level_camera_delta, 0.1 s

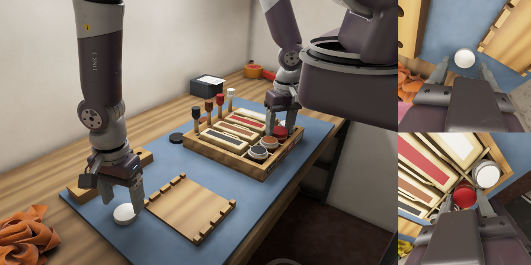R 234 393 689, -1 100 0, 97 1 25, 54. L -176 419 424, 0 100 0, 93 0 -36, 71. Base. Camera 1276, -1 50 87, 100 2 0

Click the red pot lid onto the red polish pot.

R500505501500500500490 L500500501500500500500 B500500500
